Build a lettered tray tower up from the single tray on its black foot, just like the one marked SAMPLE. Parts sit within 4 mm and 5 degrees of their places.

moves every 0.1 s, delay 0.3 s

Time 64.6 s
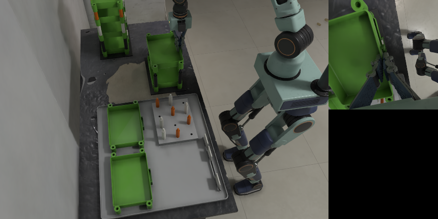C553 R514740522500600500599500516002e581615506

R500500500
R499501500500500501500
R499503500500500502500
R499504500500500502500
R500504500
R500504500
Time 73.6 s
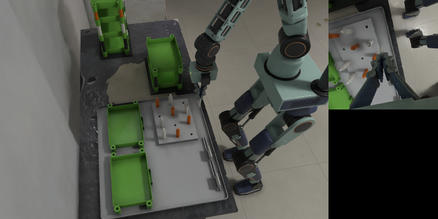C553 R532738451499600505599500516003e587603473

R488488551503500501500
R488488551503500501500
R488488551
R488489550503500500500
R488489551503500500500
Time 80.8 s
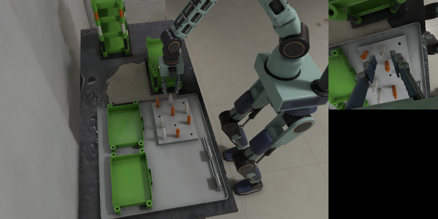C553 R503752464500600500599500515038e562619482

hold
R499508500
R499517501
R499524501
R499525500
R500520500
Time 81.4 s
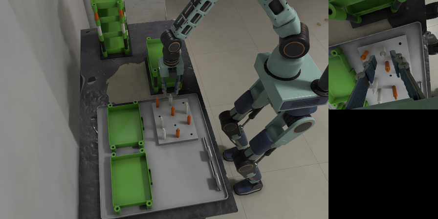C553 R503754464500600500599500516038e560621482

R500512500
R500506500
hold
hold
R501500500500500500462
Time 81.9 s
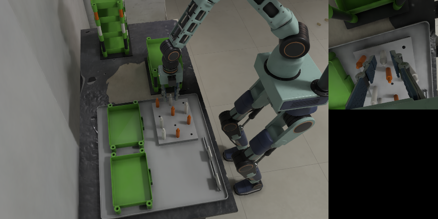C553 R503764464500600500599500515038e555626481

hold
R500500500
hold
hold
hold
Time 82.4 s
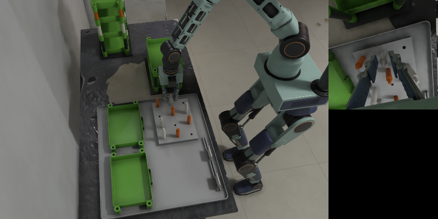C553 R503764464500600500599500515019e555625481

R500498500
R500489500
R500477500
R500464501
R499457504
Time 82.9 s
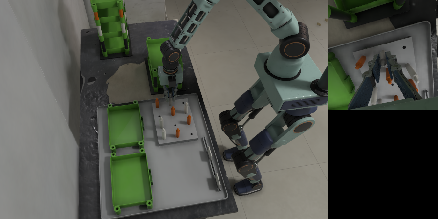C553 R503764464500600500599500515015e556624481

R498454508
R496457512
R494461518
R492465523
R490469528
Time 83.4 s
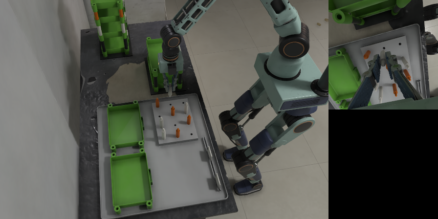C553 R502743466500600500599500516015e569614483

R489474532
R488479538
R486483543
R485488547
R484492549
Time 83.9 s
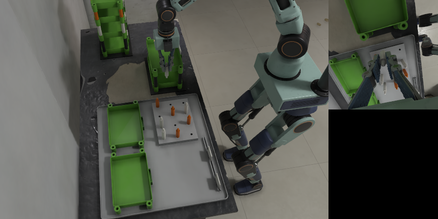C553 R497725481500600500599500516015e574612488

R484496550
R483498551
R483500549
R483500550
R483500550
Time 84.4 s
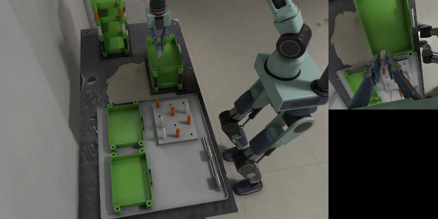C553 R489720507500600500599500516015e569618499

R483501550
R484505548
R486510543
R490513529
R494513515
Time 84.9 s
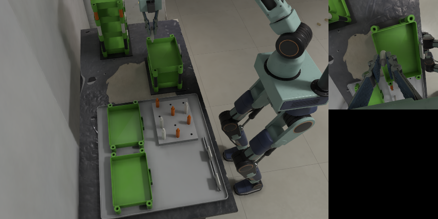C553 R480720534500600500599500516015e561632510

R498507505
R500502501
R500500500
hold
hold
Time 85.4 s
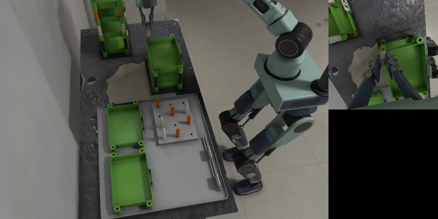C553 R476726545500600500599500516015e557640514

R500502500
R499505500
R499506500
R499505500
R500505500
R500506500
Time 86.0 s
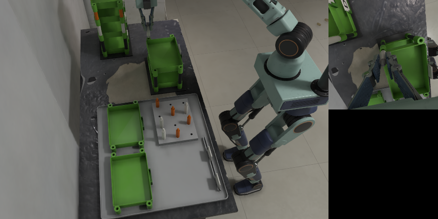C553 R476727545500600500599500516015e557641514

R501506500
R500505499
R500505500
R500505500
R500505500
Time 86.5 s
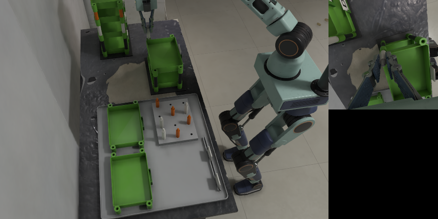C553 R476730545500600500599500516015e556641514

R500504500
R500503500
R500503499
hold
hold
hold
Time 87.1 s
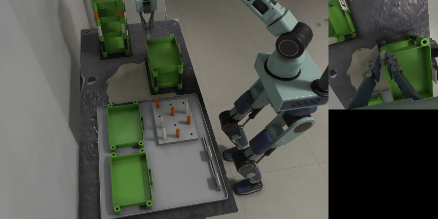C553 R476732545499600501599500516015e556642514

R500500500
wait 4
R500500500500500500522
hold
hold
hold
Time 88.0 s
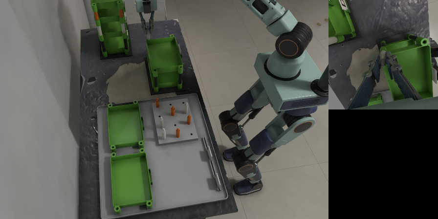C553 R476732545500600500599500516017e556642514

hold
hold
R500495499
R501485498
R502474495
R505467489
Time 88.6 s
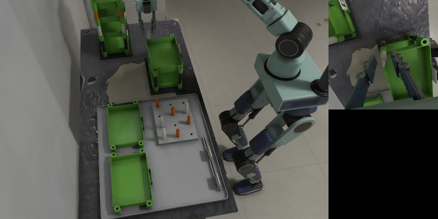C553 R476731545500600500599500516038e556641514

R509470481
R513477472
R517489464
R520499457
R522508454
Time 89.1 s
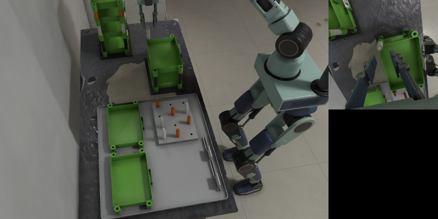C553 R479717537499600501599501516038e562630509

R523514453
R523519453
R523520453
R522520454
R522520453
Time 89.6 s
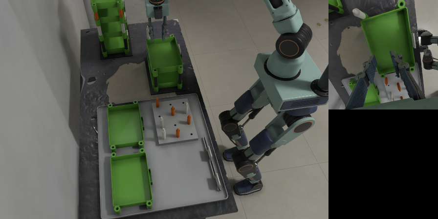C553 R491722513499600501599501516038e572617499

R523520452
R522519454
R523520453
R522520453
R522520454
